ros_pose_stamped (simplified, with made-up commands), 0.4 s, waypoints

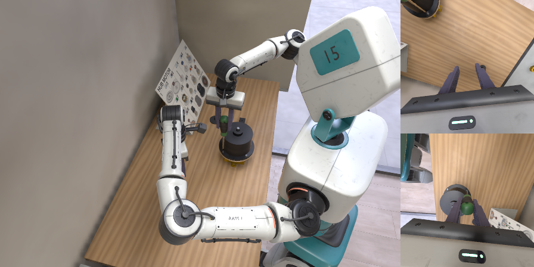R 430 -25 240, 0 1 -100, 96 29 0, 33. L 460 220 226, 0 0 -100, -77 64 0, 50. Base. Camera 54 625 1052, 40 -52 -75, -82 -57 -4
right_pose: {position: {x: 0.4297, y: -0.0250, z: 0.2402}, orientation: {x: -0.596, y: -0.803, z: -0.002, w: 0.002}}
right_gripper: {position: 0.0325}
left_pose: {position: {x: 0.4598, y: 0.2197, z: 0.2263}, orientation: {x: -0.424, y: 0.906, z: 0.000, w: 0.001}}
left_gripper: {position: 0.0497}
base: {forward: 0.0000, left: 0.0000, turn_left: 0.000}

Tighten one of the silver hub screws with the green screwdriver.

right_pose: {position: {x: 0.4299, y: -0.0243, z: 0.2397}, orientation: {x: -0.192, y: -0.981, z: 0.001, w: 0.001}}
right_gripper: {position: 0.0000}
left_pose: {position: {x: 0.4599, y: 0.2201, z: 0.2263}, orientation: {x: -0.424, y: 0.906, z: 0.001, w: 0.001}}
base: {forward: -0.0005, left: 0.0000, turn_left: 0.000}
